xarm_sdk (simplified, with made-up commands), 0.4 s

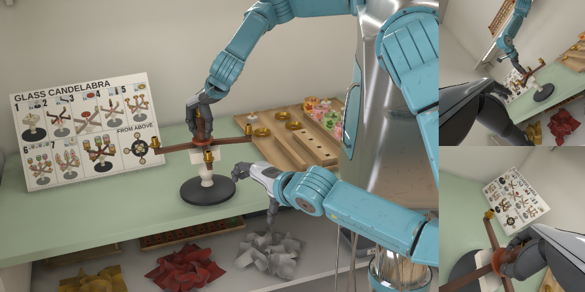R 508 -183 186, -1 0 -100, 81 -59 -1, 23, tips 15 27 124, 23 65 125, 6 65 125. L 325 114 173, 39 -37 -84, -62 57 -54, 96, tips 15 12 123, 21 -106 124, 4 -106 125. Base. Camera 171 1050 763, 21 -87 -44, -98 -19 -8
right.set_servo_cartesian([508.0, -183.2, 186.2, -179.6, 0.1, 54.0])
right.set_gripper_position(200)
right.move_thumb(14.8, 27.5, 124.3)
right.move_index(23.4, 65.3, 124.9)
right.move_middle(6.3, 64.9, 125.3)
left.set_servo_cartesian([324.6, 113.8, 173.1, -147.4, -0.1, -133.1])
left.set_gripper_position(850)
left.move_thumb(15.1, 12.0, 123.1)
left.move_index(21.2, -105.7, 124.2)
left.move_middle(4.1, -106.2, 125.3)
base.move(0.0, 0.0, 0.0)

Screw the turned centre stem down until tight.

right.set_servo_cartesian([508.9, -184.4, 186.8, -180.3, -0.2, 2.3])
right.set_gripper_position(69)
right.move_thumb(15.9, 38.0, 121.6)
right.move_index(22.9, 62.6, 124.3)
right.move_middle(6.0, 59.5, 123.3)
left.set_servo_cartesian([324.9, 113.5, 173.3, -147.4, -0.1, -133.1])
